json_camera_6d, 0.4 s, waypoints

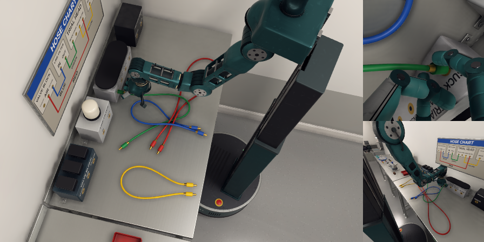R -248 -126 1587, -56 24 79, -80 -42 -43, 32, tips 0 29 106, 19 11 152, -19 11 152. Base. Camera 1440, 5 -43 -90
{"arm": {"position": [-0.248, -0.126, 1.587], "rotation": [-0.228, 0.875, -0.428, -0.797, -0.420, -0.434], "gripper": 0.032, "thumb": [0.000, 0.029, 0.106], "index": [0.019, 0.011, 0.152], "middle": [-0.019, 0.011, 0.152]}, "base": [0.000, 0.000, 0.000]}

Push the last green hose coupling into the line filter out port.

{"arm": {"position": [-0.238, -0.118, 1.550], "rotation": [-0.152, 0.891, -0.429, -0.750, -0.386, -0.537], "gripper": 0.032, "thumb": [0.000, 0.029, 0.106], "index": [0.019, 0.011, 0.152], "middle": [-0.019, 0.011, 0.152]}, "base": [0.000, 0.000, 0.000]}
